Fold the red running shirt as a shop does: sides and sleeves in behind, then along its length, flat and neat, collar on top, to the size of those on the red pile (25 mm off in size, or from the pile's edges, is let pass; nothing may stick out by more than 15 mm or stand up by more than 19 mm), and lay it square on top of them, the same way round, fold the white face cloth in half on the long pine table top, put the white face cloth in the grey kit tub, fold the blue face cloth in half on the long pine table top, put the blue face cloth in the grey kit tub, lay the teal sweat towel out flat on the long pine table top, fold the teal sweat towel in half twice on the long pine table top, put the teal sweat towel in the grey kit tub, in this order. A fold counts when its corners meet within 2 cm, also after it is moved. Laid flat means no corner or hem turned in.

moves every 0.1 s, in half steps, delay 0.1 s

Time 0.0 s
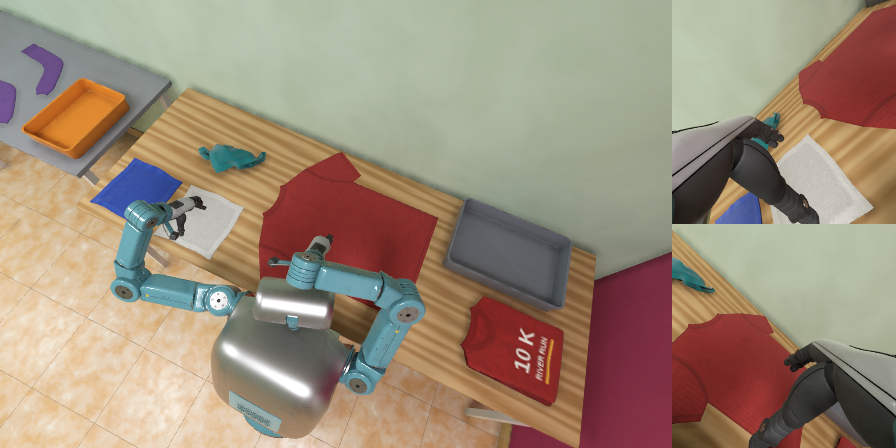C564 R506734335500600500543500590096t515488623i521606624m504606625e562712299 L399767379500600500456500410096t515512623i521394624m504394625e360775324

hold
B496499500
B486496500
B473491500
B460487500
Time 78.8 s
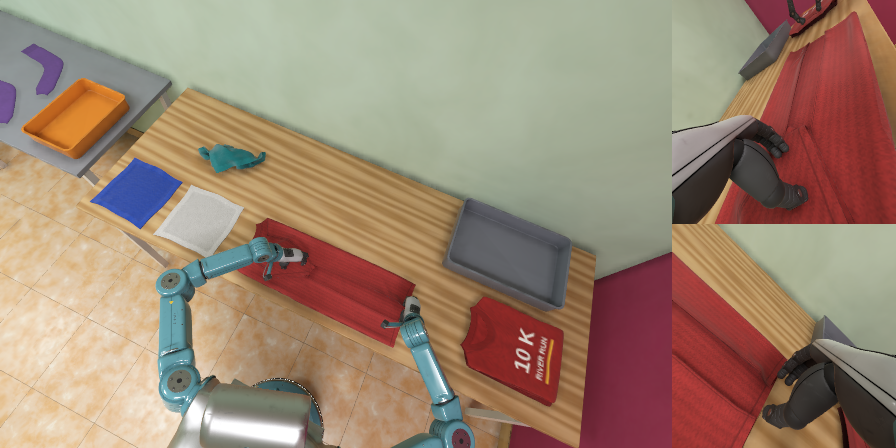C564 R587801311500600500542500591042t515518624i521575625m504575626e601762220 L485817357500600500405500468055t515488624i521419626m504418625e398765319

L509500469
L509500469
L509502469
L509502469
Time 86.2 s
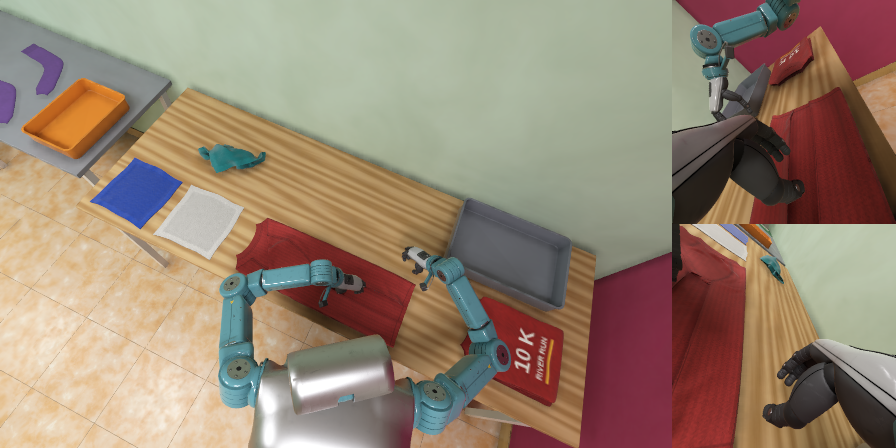C564 R596796354500600500450500586040t515519624i521574625m504574626e641765272 L538796326500600500400500491040t515480624i521425625m504425625e447771318

R499518475500474500500 L558514446499522498500
R499518475498474501500 L558516446499522498500
R498518478498474501500 L557516447500522500500
R498520478500472500500 L555518448500522500500
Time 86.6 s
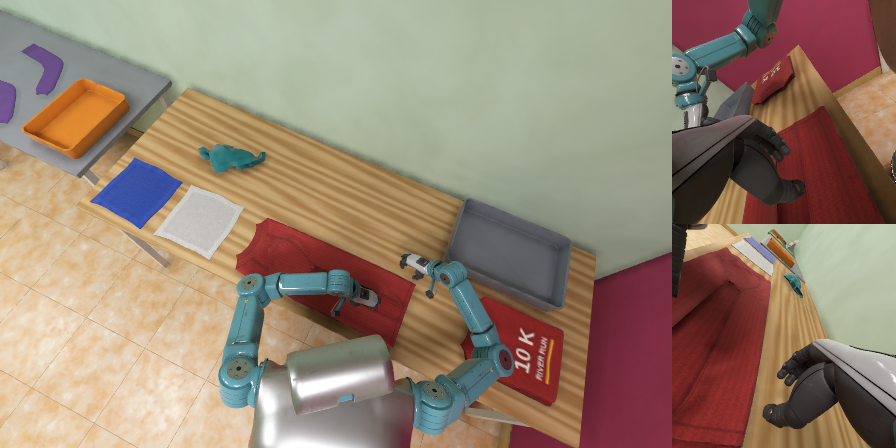C564 R595800348500600500434500575040t515519624i521574625m504574626e643765269 L551799315500600500400500508040t515480624i521425625m504425625e459773319

R498520478500472500500 L553520449500522500500
R498520478500474500500 L552522450499522498500
R498520478500476500500 L547522455499520498500
R497520480498476501500 L542520458500520500500e544498492
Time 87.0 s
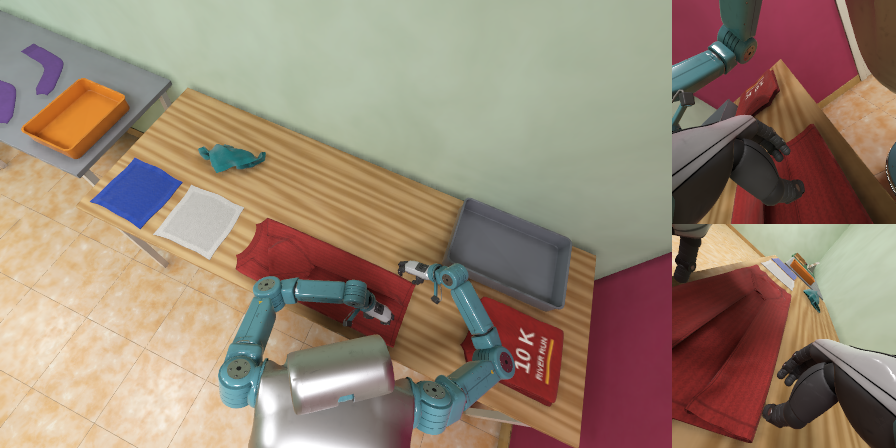C564 R595804344500600500420500560040t515519624i521574625m504574626e643766267 L562803304500600500403500524040t515480624i521425625m504425625e471774317

R498516485498480501500 L537518464500518500500e537486499
R497514488500482500500 L531516470500514500500e530480503
R500512488500486500500 L525512476500512500500e524482504
R498510489500490500500 L518510480499510498500e518484503
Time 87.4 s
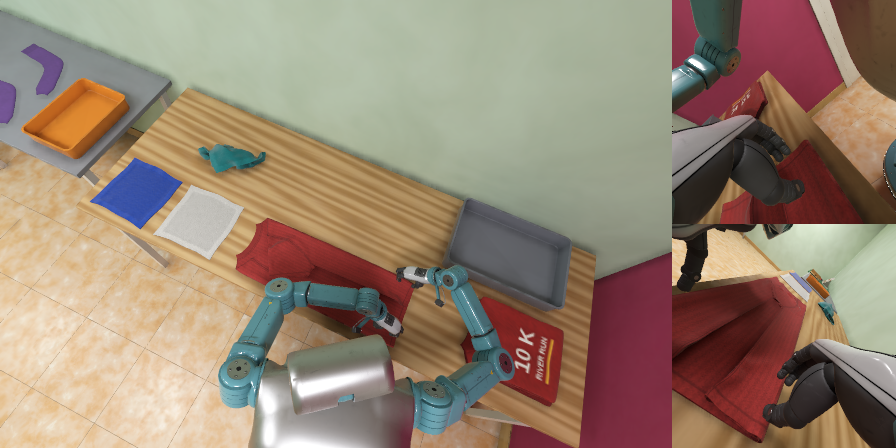C564 R594807340500600500412500547040t515519624i521574625m504574626e643767266 L570807296499600500407499537040t515480624i521425625m504425625e479772316

R499508494500492500500 L512508488e509486504
L508504493500504500500e506488506
R500502500 Le504494502
R502500499 L500500500500500500500
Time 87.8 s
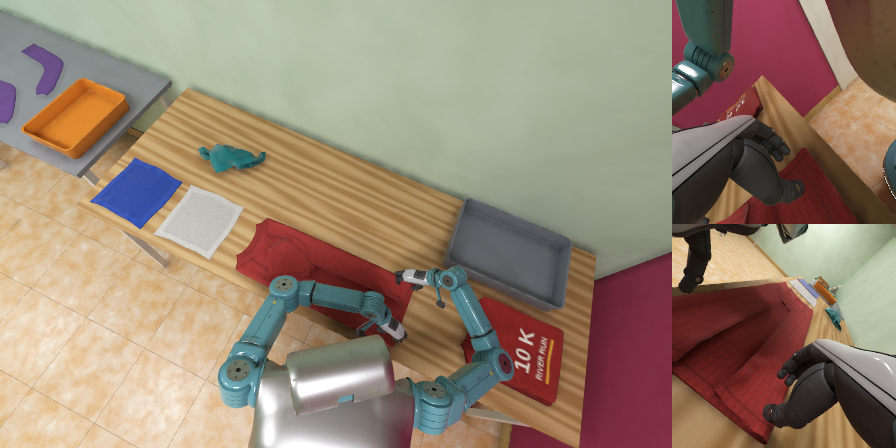C564 R594809339500600500409500542040t515519624i521574625m504574626e643768266 L573809293500600500409500541040t515480624i521425625m504425625e482769317

hold
hold
hold
R500502500 L501502502e500494504
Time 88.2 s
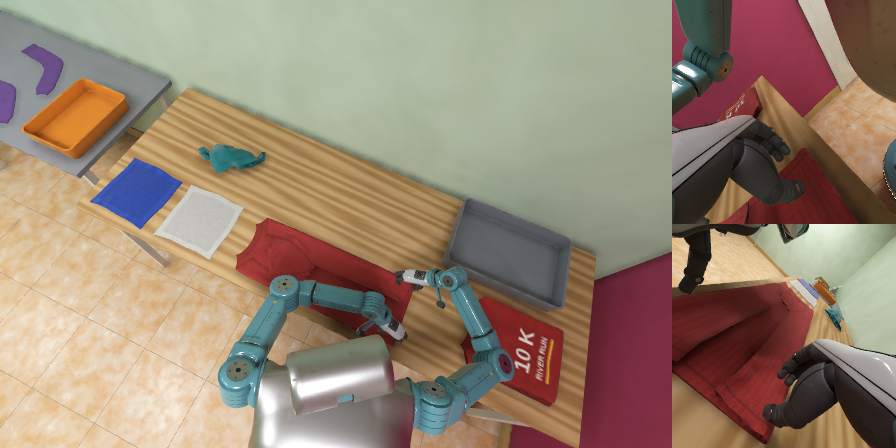C564 R594809339500600500409500542040t515519624i521574625m504574626e643768265 L573809293500600500409500541040t515480624i521425625m504425625e482769317

R500504500 L501506502e500488507
R500510500 L502512503e501488506
R499516498 L503516505e502492503
R501520497 L506518506
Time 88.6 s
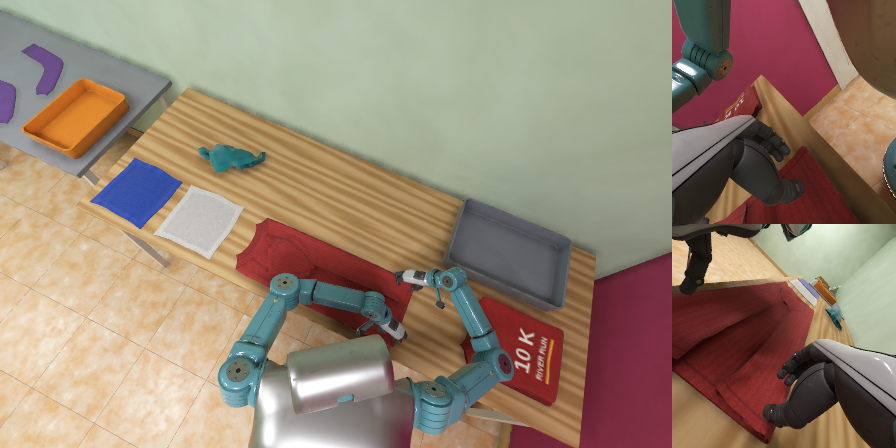C564 R594810339500600500409500542040t515519624i521574625m504574626e643768265 L574811294500600500409500541040t515480624i521425625m504425625e482767318

R501520497 L506520506
R501522497 L506520506
R501522497 L504520507
R501520497 L504522507
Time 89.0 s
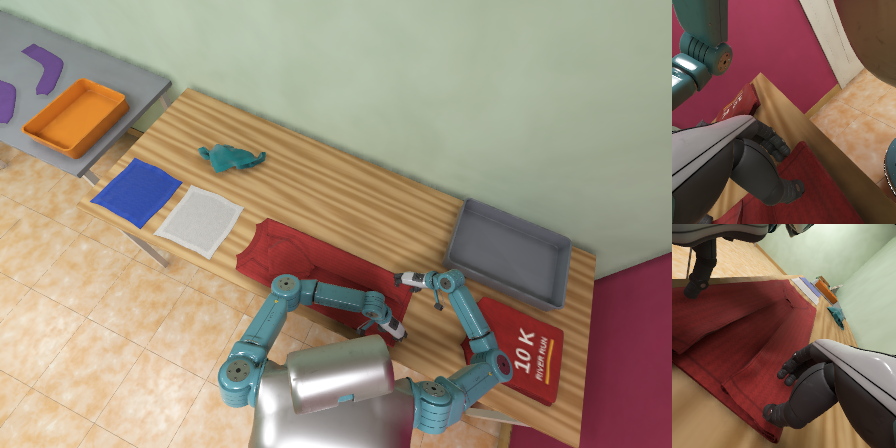C564 R594815338500600500409500542040t515519624i521574625m504574626e642769264 L575815295500600500409500541040t515480624i521425625m504425625e483768317

R501520497 L506522506
R501520497 L506520506
R501518497 L505516504
R501512497 L502512503
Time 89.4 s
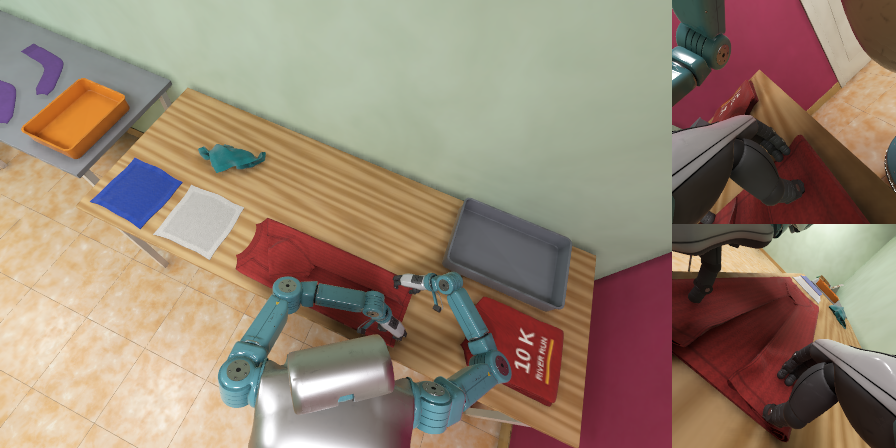C564 R594819337500600500409500542040t515519624i521574625m504574626e642771264 L576819296500600500409500541040t515480624i521425625m504425625e484770316

R500508500 L501508502
hold
R500504500 L501504502i501500501
Lt500501501
Rm501501500 Lm500499501
Li500499500
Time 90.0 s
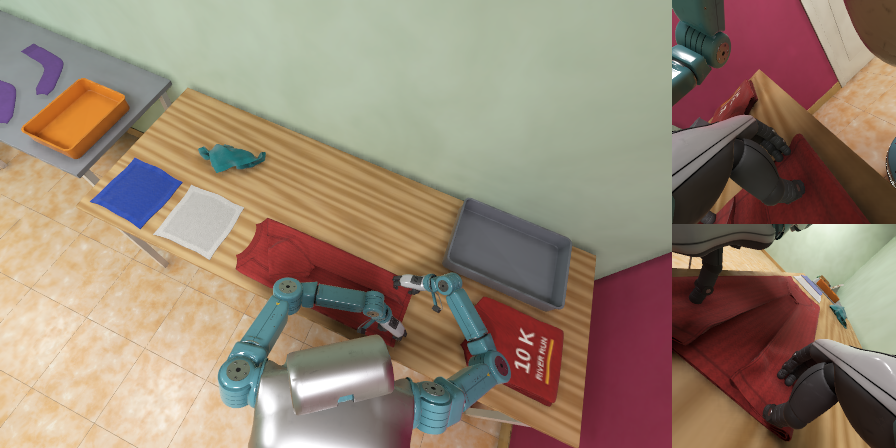C564 R594820337500600500409500542040t515519624i521574625m504574626e642771263 L576820296500600500409500542040t515481624i521426626m504426625e484771316

Rt500505500i500495500m500495500 L499504503t500495500i500506500m500504501
R498504501 L497504502t500494500m500505500
Rt500505500i500495500m500495500 L495504503t500494500i500506500m500505500
R496504500t500505500i500494500m500494500 L495504503t500494500i500507500m500506500
Rt500505500i500494500m500494500 L495504503t500494500i500507500m500505500
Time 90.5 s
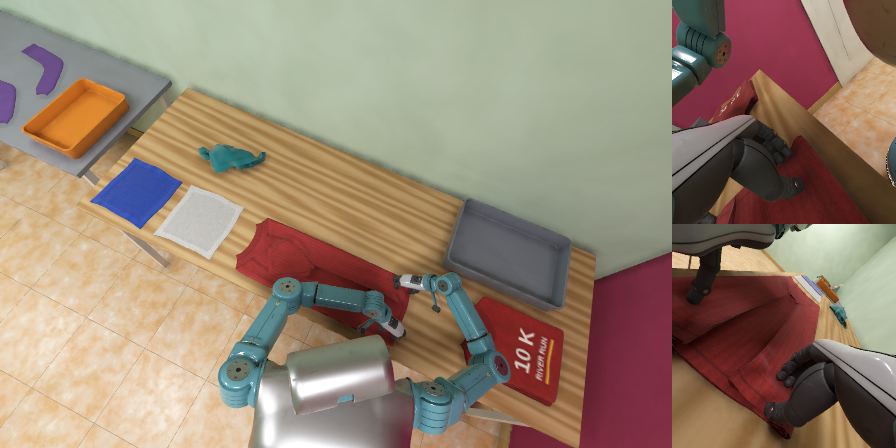C564 R594820337500600500409500542033t515522624i521570626m504570626e642771264 L576820297500600500409500541031t515477625i521431626m504430625e484771316

R497504502t500505500i500494500m500494500 L495504503t500493500i500507500m500505500
R497504502t500505500i500494500m500494500 L495504503t500493499i500507499m500505500
Rt500505500i500494500m500494500 L495504503t500493499i500508499m500505500
R496504500t500506500i500493500m500494500 L495504503t500493499i500507499m500505500
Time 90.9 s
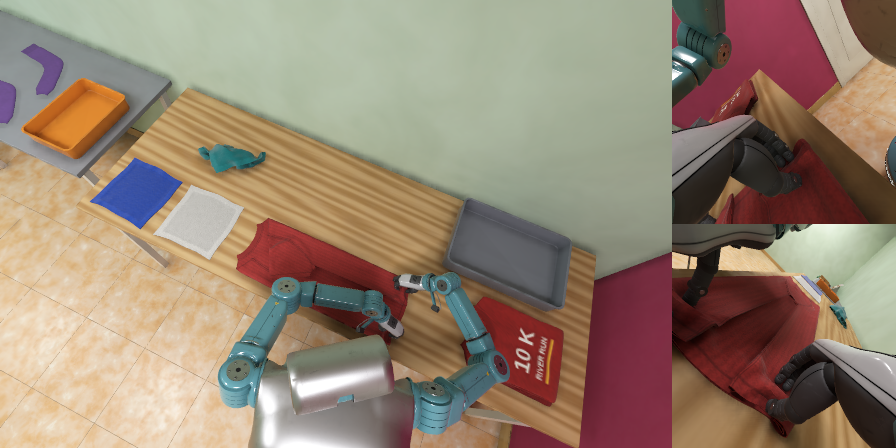C564 R593820338500600500409500542022t515527625i521563626m504564626e641772264 L575820297500600500409500541018t515471625i521439626m504437625e483771316

Rt500506499i500493499m500494499 L495504503i500506500m500505500
R497504502t500506499i500492499m500494499 Lt500495500i500506500m500505500
R497504502t500506499i500493499m500494499 L495504503t500494500i500506500m500506500
R497504502t500506500i500494500m500495500 Lt500493499i499508498m500506499
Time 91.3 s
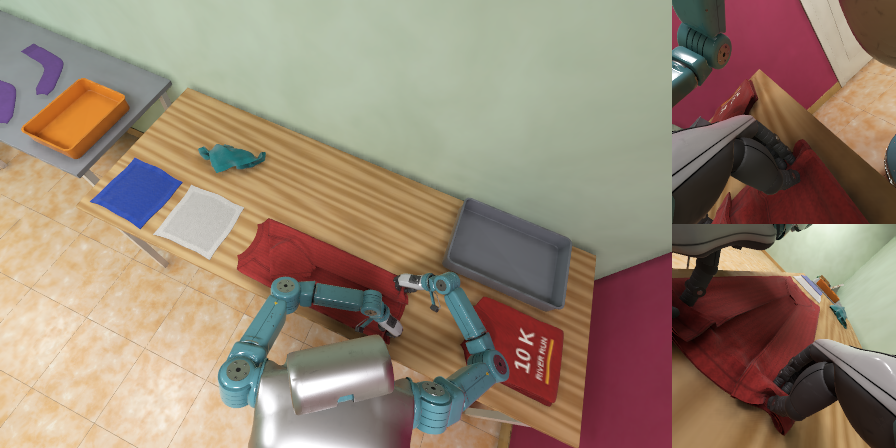C564 R593820338500600500409500542012t515530625i521557626m504558626e641772264 L575820297500600500409500541009t515467625i522444626m504441626e483771316

R496504500t500504500i500494499m500495500 L495506503i499508498m500507499
Rt500501499i500493498m500494499 L495506503t500497499i499504499m500507499
R497506502m500493499 L493506504t500490497i499507498m500503498
Rt501510498m500498499 L493506504t502478493i499514495m500506496
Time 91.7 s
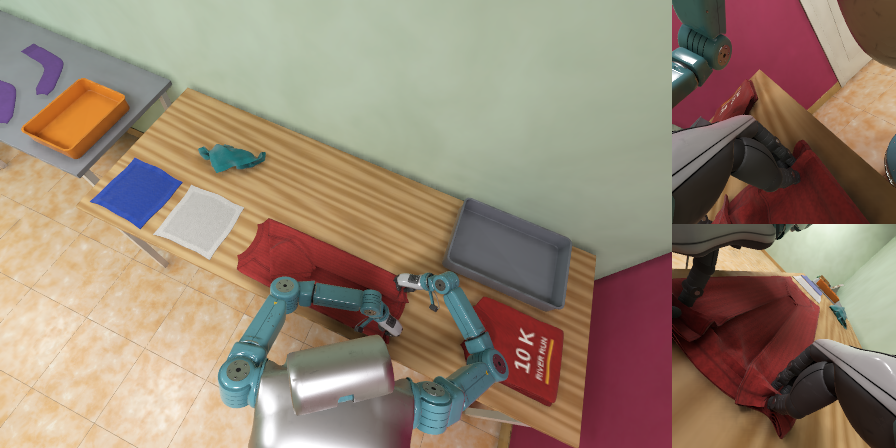C564 R592820338500600500409500542007t514530625i522552626m504552626e641772265 L574820297500600500409501542006t515467626i521447626m504446627e482771316

R500504500t502522494i498489496m501496497 Lt503468487i498520491m500509494
Rt504532489i497484492m501493495 Lt504466485i497522489m501511494
Rt504533487i497481491m501491495 Li497521490
hold
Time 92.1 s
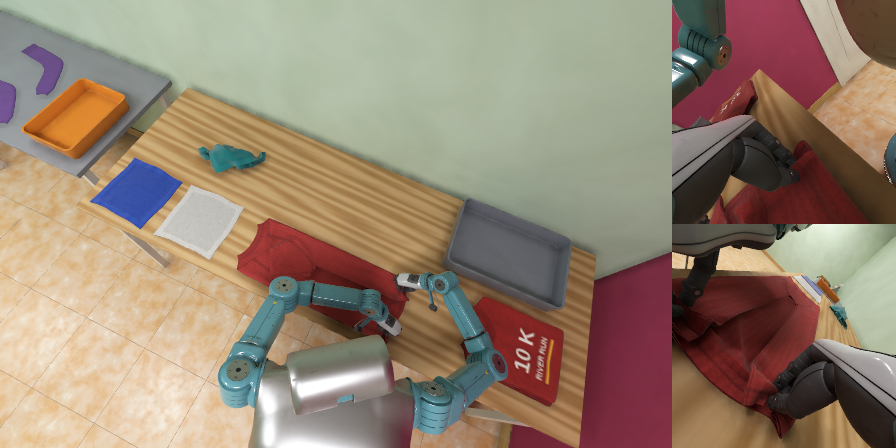C564 R592820338500600500409500542003t515532625i522550626m504551625e641772265 L573820298500600500409500541002t515465625i522449626m504447625e481771317

Rm500490495
Rt504532486i498480490
Rt504533486
Ri498479490m501489494
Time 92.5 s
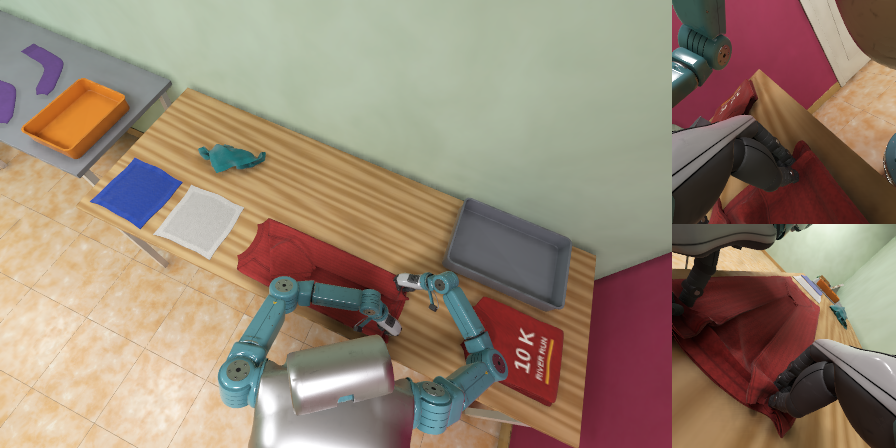C564 R592820338500600500409500542003t514533625i521550626m504551626e641772265 L573820298500600500409500541002t514465625i520448626m506447625e481771317

hold
hold
hold
hold
hold
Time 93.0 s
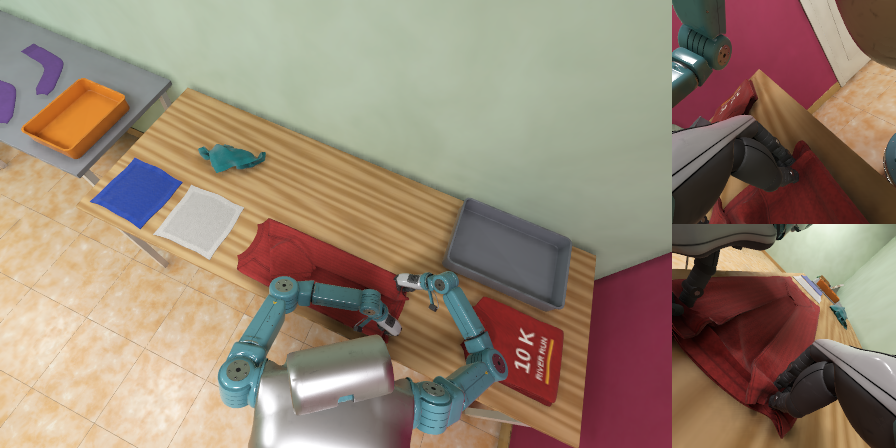C564 R591820338500600500409500542002t514533625i521550626m501551625e641772265 L573820298500600500409500541002t514465625i520448626m506447625e481771317

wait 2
R500502500 L498504501
R500500500 L498502501
R499496503499500498500 L497496502
R497490502 L495492503
R495484503 L493484504
R493478504 L491478505499500498500
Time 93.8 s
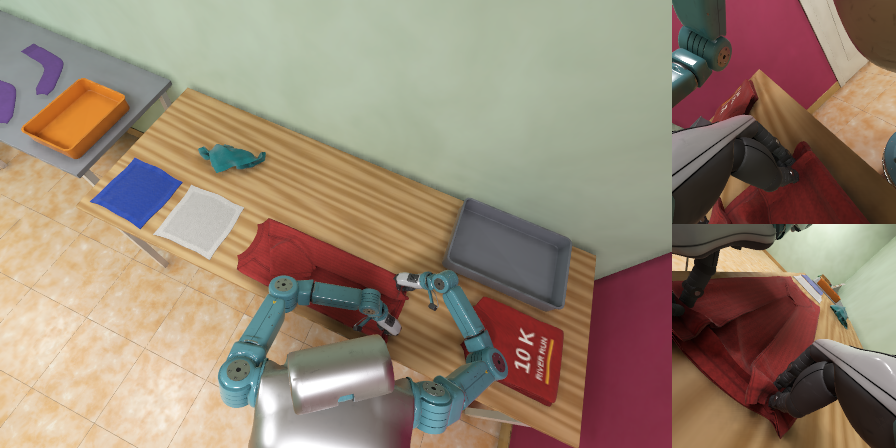C564 R591819338501600500409501542002t514533625i521550626m501551625e640772266 L573819298500600500409500541002t514465625i520448626m506447625e481770317

R490470506 L490470506
R484464508499500498500 L485464507
R482460509 L481460507
R479456508 L479458508499500498500
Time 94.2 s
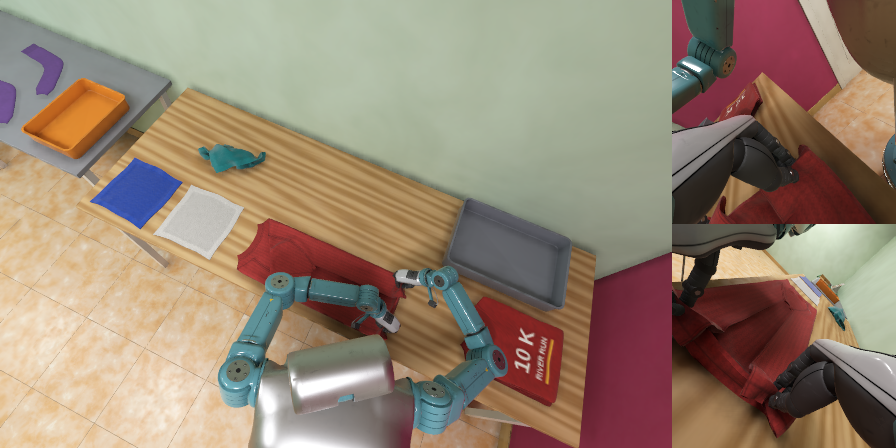C564 R588812340501600499409501542002t514533625i521550626m501551625e640771268 L570812299501600499409501541002t514465625i520448626m506447625e478768319

R477454509499500498500 L478454511
R474452511498500497500 L475452513498500497500e473474517
R469448514498498497500 L471446513499500494500
R465442516497498495500 L465444516
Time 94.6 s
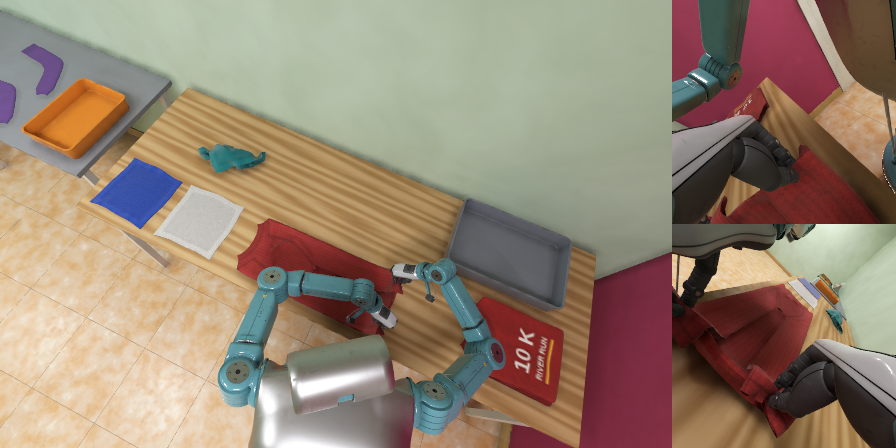C564 R583802342503600499409503542002t514533625i521550626m501551625e639769273 L565802302503600499409503541002t514465625i520448626m506447625e473764322

R462440518499500494500 L462440518498500497500
R460440519499500494500e477472551 L459440520497500495500
R458442519497500495500t505534486 L458442519497500495500
R458444519497500495500 L458446519497500495500
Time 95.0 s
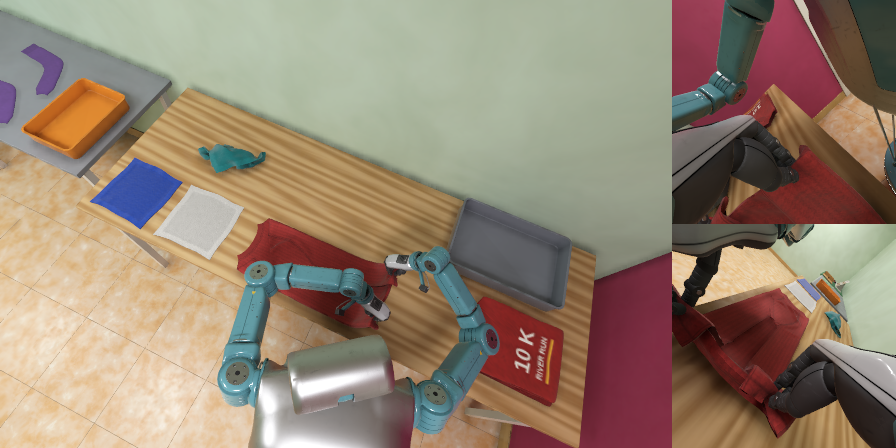C564 R576789346507600497409508541002t514533625i521550626m501551625e634764284 L557789305507600497409508541002t514465625i520448626m506447625e465759325

R456448520497500495500 L458448519497500495500
R456450520497500495500m503489495 L456450520497500495500
R454452521499500494500 L454452521497502495500
R455454523499500494500i497478490 L454454521497502495500
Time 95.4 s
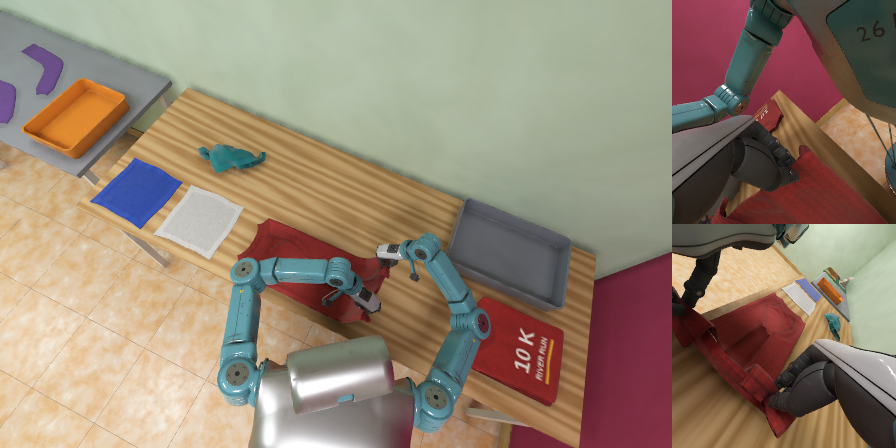C564 R566778350511599495409512541002t514533625i521550626m501550625e626758294 L548778309511599495410512541002t514464625i520448626m506447625e455755326

R459460520499500494500 L459460520497500495500t504468486
R464466517t505535485 L464466517
R471474513499500498500m504489494 L471474513498500497500
R477480509499500498500 L478480511
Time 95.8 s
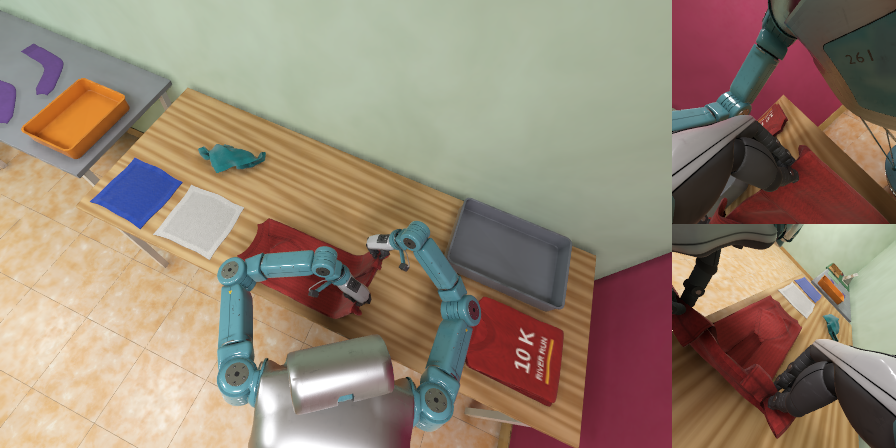C564 R559771353514599494410516541002t514532626i522549625m501550626e617752303 L540771313514599494410515541002t514464625i520448626m506447625e447753326

R484486508499500498500t504536485m501488494 L485488507
R489492505 L491492505499500498500
hold
L498500501
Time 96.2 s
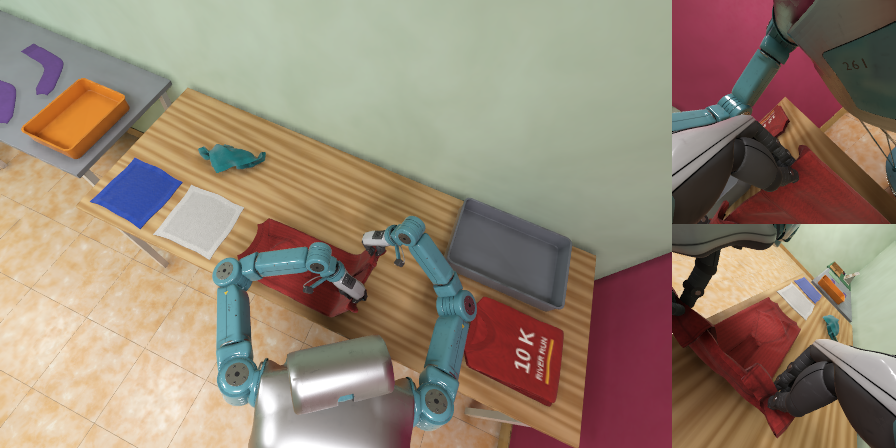C564 R555768355515599493410517541002t514532626i522548625m505550626e613749306 L537768314516599493410517541002t514464625i520448626m506447625e444752325

L500500500
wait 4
B501503500
B503511500
R498500501499500498500 B507523500
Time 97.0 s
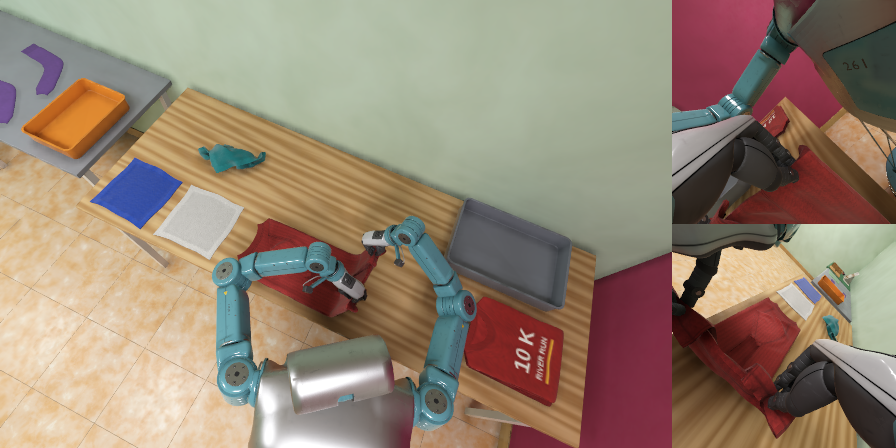C564 R555768355515599493410517541002t514532626i522548625m503550626e613749306 L536768315516598493410517541002t514464625i520448626m506447625e443752325

B511535500
B514544500
B517552500
B518557500
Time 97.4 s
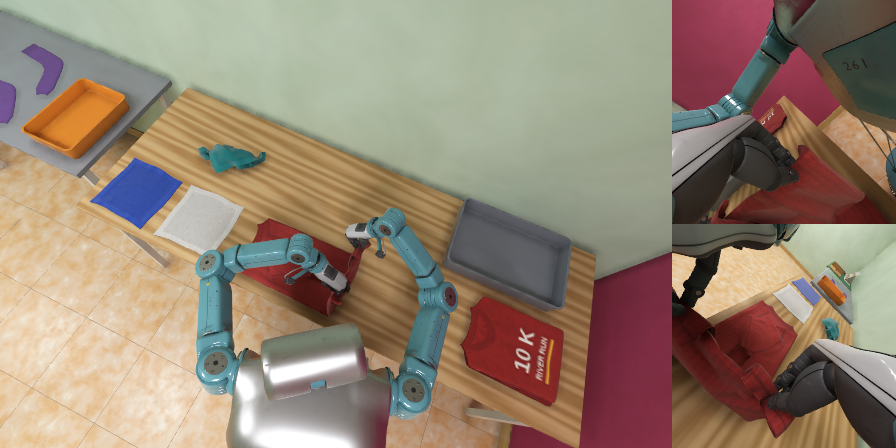C564 R539768362516598493410517541002t514532626i522548625m503550626e600749312 L521768322516598493410517541002t514464625i520448626m506447625e430752331

B519560500
B519560500
B519558499
B517553499
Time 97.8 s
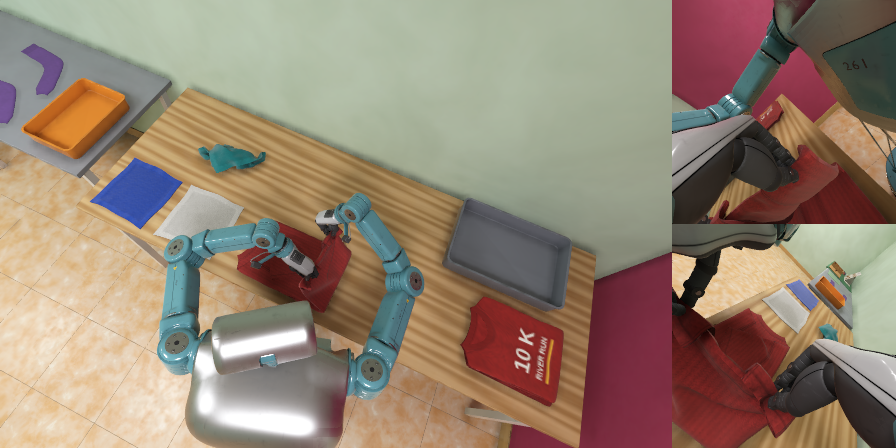C564 R517768372516598493410518541002t514532626i522548625m503550626e575749323 L498768332516598493410517541002t514464625i520448626m506447625e405752342

B515546500
B512538500
B509527500
B505515500
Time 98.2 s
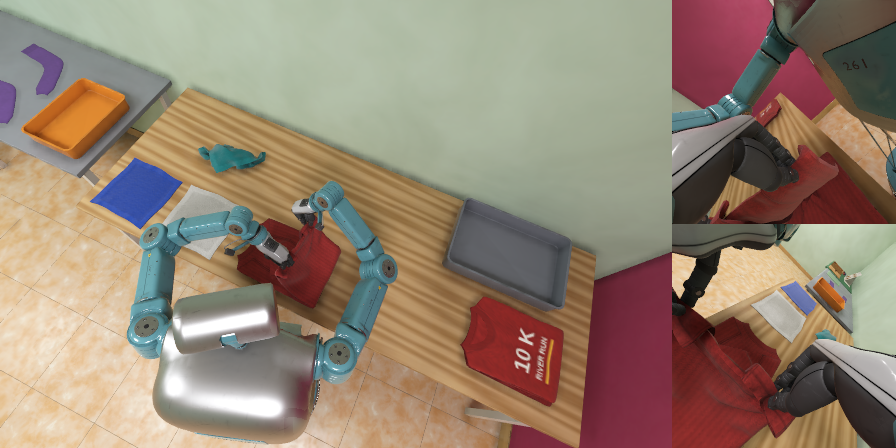C564 R495768382516598492410518541002t514532626i522548625m503550626e555749332 L477768342516598493411518541002t514464625i520448626m506447625e385752351

hold
hold
hold
hold
